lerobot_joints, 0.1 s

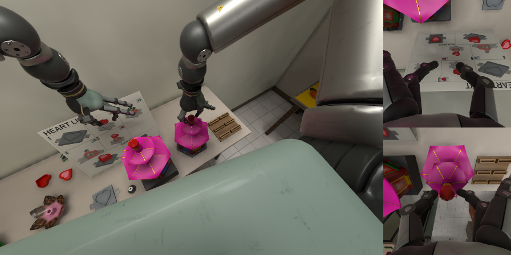R joints 129 28 -125 129 -57 17 -102, 409 -130 1036, 0 1 -100, 29 -96 -1, 37, tips 0 -28 145, 23 101 130, 0 27 147, -23 103 129. L joints 125 37 -120 115 -72 22 80, 485 194 1075, -1 0 -100, -11 99 0, 35, tips 0 27 145, 23 -103 129, 0 -26 147, -23 -102 129. Torso joints 780. Base. Head -20 60. Camera 118 -23 1490, 47 -17 -87, -34 -94 0
{"right_j1.pos": 128.5, "right_j2.pos": 28.1, "right_j3.pos": -125.5, "right_j4.pos": 129.0, "right_j5.pos": -57.1, "right_j6.pos": 17.0, "right_j7.pos": -101.5, "right_grip.pos": 29, "right_thumb_x.pos": 0.0, "right_thumb_y.pos": -27.9, "right_thumb_z.pos": 144.8, "right_index_x.pos": 23.0, "right_index_y.pos": 101.3, "right_index_z.pos": 130.4, "right_middle_x.pos": 0.0, "right_middle_y.pos": 26.7, "right_middle_z.pos": 146.8, "right_ring_x.pos": -23.0, "right_ring_y.pos": 103.0, "right_ring_z.pos": 128.9, "left_j1.pos": 125.2, "left_j2.pos": 37.3, "left_j3.pos": -120.1, "left_j4.pos": 114.5, "left_j5.pos": -71.7, "left_j6.pos": 22.1, "left_j7.pos": 79.7, "left_grip.pos": 28, "left_thumb_x.pos": 0.0, "left_thumb_y.pos": 27.4, "left_thumb_z.pos": 144.8, "left_index_x.pos": 23.0, "left_index_y.pos": -102.6, "left_index_z.pos": 129.1, "left_middle_x.pos": 0.0, "left_middle_y.pos": -25.7, "left_middle_z.pos": 146.7, "left_ring_x.pos": -23.0, "left_ring_y.pos": -102.2, "left_ring_z.pos": 129.3, "t1.pos": 780.3, "forward.pos": 0.0, "left.pos": 0.0, "turn_left.pos": 0.0, "pan.pos": -20.1, "tilt.pos": 59.9}

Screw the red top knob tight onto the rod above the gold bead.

{"right_j1.pos": 129.7, "right_j2.pos": 27.5, "right_j3.pos": -127.0, "right_j4.pos": 129.0, "right_j5.pos": -55.5, "right_j6.pos": 17.6, "right_j7.pos": -128.3, "right_grip.pos": 30, "right_thumb_x.pos": 0.0, "right_thumb_y.pos": -27.8, "right_thumb_z.pos": 144.7, "right_index_x.pos": 23.0, "right_index_y.pos": 102.8, "right_index_z.pos": 129.0, "right_middle_x.pos": 0.0, "right_middle_y.pos": 27.1, "right_middle_z.pos": 146.8, "right_ring_x.pos": -23.0, "right_ring_y.pos": 102.3, "right_ring_z.pos": 129.4, "left_j1.pos": 125.2, "left_j2.pos": 37.3, "left_j3.pos": -120.1, "left_j4.pos": 114.5, "left_j5.pos": -71.7, "left_j6.pos": 22.1, "left_j7.pos": 79.7, "left_grip.pos": 28, "left_thumb_x.pos": 0.0, "left_thumb_y.pos": 27.2, "left_thumb_z.pos": 144.7, "left_index_x.pos": 23.0, "left_index_y.pos": -102.5, "left_index_z.pos": 129.2, "left_middle_x.pos": 0.0, "left_middle_y.pos": -26.2, "left_middle_z.pos": 146.7, "left_ring_x.pos": -23.0, "left_ring_y.pos": -102.6, "left_ring_z.pos": 129.0, "t1.pos": 780.1, "forward.pos": 0.1, "left.pos": 0.0, "turn_left.pos": 0.0, "pan.pos": -20.0, "tilt.pos": 59.9}
